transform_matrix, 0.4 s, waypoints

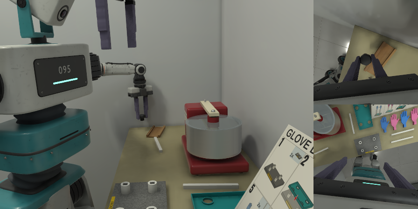R 300 55 1285, 0 0 -100, 0 -100 0, 128. L 26 711 893, 0 1 -100, 63 78 0, 37. Base. Camera 685 -613 1281, -38 90 -22, 92 38 -5
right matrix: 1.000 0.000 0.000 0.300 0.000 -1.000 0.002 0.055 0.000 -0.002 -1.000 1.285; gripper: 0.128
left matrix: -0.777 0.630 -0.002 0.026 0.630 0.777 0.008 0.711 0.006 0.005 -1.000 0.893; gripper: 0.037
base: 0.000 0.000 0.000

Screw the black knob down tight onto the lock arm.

right matrix: 1.000 0.000 0.000 0.300 0.000 -1.000 0.002 0.056 0.000 -0.002 -1.000 1.285
left matrix: -0.828 0.560 0.000 0.146 0.560 0.828 0.004 0.671 0.002 0.004 -1.000 0.985; gripper: 0.027
